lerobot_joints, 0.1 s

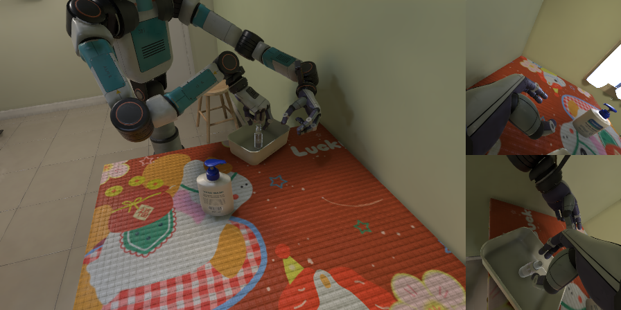R joints 53 26 -65 111 23 -91 65, 519 -18 851, 0 0 -100, 100 4 0, 40, tips 15 20 122, 24 75 123, 6 75 123, -8 31 77, -18 32 68. L joints 61 19 -58 56 117 -46 6, 651 -52 902, -34 -85 -40, -94 34 7, 45, tips 15 -18 122, 23 -77 123, 6 -77 123, -9 -32 78, -19 -32 70. Torso joints 378. Camera 834 -674 1319, -42 64 -64, 86 51 -6
{"right_j1.pos": 53.4, "right_j2.pos": 26.3, "right_j3.pos": -64.9, "right_j4.pos": 111.0, "right_j5.pos": 22.5, "right_j6.pos": -90.5, "right_j7.pos": 64.9, "right_grip.pos": 43, "right_thumb_x.pos": 14.5, "right_thumb_y.pos": 19.7, "right_thumb_z.pos": 121.9, "right_index_x.pos": 23.8, "right_index_y.pos": 75.0, "right_index_z.pos": 122.8, "right_middle_x.pos": 6.0, "right_middle_y.pos": 75.3, "right_middle_z.pos": 122.6, "right_ring_x.pos": -8.3, "right_ring_y.pos": 31.0, "right_ring_z.pos": 77.1, "right_little_x.pos": -17.8, "right_little_y.pos": 32.3, "right_little_z.pos": 67.8, "left_j1.pos": 61.0, "left_j2.pos": 18.9, "left_j3.pos": -58.0, "left_j4.pos": 55.6, "left_j5.pos": 116.6, "left_j6.pos": -45.5, "left_j7.pos": 5.9, "left_grip.pos": 48, "left_thumb_x.pos": 15.3, "left_thumb_y.pos": -17.5, "left_thumb_z.pos": 122.3, "left_index_x.pos": 23.3, "left_index_y.pos": -77.4, "left_index_z.pos": 123.0, "left_middle_x.pos": 6.2, "left_middle_y.pos": -76.8, "left_middle_z.pos": 122.9, "left_ring_x.pos": -8.7, "left_ring_y.pos": -31.6, "left_ring_z.pos": 78.2, "left_little_x.pos": -18.5, "left_little_y.pos": -32.0, "left_little_z.pos": 70.1, "t1.pos": 378.0}

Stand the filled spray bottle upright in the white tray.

{"right_j1.pos": 52.9, "right_j2.pos": 29.0, "right_j3.pos": -63.8, "right_j4.pos": 119.3, "right_j5.pos": 19.8, "right_j6.pos": -93.1, "right_j7.pos": 67.3, "right_grip.pos": 43, "right_thumb_x.pos": 14.6, "right_thumb_y.pos": 19.8, "right_thumb_z.pos": 122.0, "right_index_x.pos": 23.7, "right_index_y.pos": 75.0, "right_index_z.pos": 122.8, "right_middle_x.pos": 5.9, "right_middle_y.pos": 75.1, "right_middle_z.pos": 122.6, "right_ring_x.pos": -8.3, "right_ring_y.pos": 31.1, "right_ring_z.pos": 77.2, "right_little_x.pos": -17.8, "right_little_y.pos": 32.5, "right_little_z.pos": 69.8, "left_j1.pos": 61.0, "left_j2.pos": 19.0, "left_j3.pos": -58.0, "left_j4.pos": 55.8, "left_j5.pos": 116.6, "left_j6.pos": -45.4, "left_j7.pos": 6.0, "left_grip.pos": 48, "left_thumb_x.pos": 15.4, "left_thumb_y.pos": -17.6, "left_thumb_z.pos": 122.3, "left_index_x.pos": 23.6, "left_index_y.pos": -77.7, "left_index_z.pos": 122.2, "left_middle_x.pos": 5.5, "left_middle_y.pos": -77.3, "left_middle_z.pos": 122.8, "left_ring_x.pos": -9.1, "left_ring_y.pos": -31.9, "left_ring_z.pos": 77.0, "left_little_x.pos": -18.2, "left_little_y.pos": -32.2, "left_little_z.pos": 70.3, "t1.pos": 378.0}
